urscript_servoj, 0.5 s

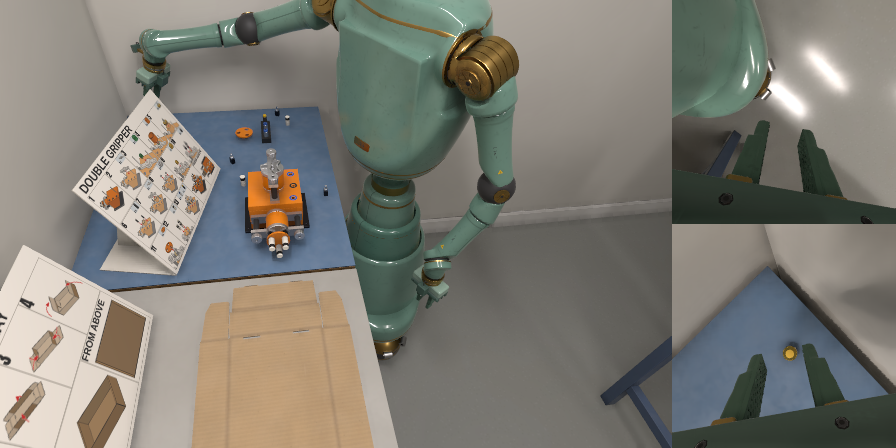R joints 38 59 -19 51 69 -82 -116, 457 -713 905, 18 -32 -93, -88 -47 -1, 37. L joints -13 19 -35 51 18 -30 36, 74 282 483, 0 0 -100, 2 100 0, 30. Torso joints 376. Base. Camera 833 674 1638, -47 -52 -71, -77 64 3
servoj([0.6710, 1.0288, -0.3331, 0.8826, 1.2091, -1.4358, -2.0298]) # right
rq_move(170) # right
servoj([-0.2206, 0.3298, -0.6052, 0.8926, 0.3151, -0.5301, 0.6324]) # left
rq_move(187) # left
set_torso([0.376])
set_base([0.000, 0.000, 0.0000])

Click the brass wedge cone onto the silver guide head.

servoj([0.6641, 0.9934, -0.3497, 0.8294, 1.1609, -1.3512, -2.0629]) # right
set_base([0.000, 0.000, -0.0001])
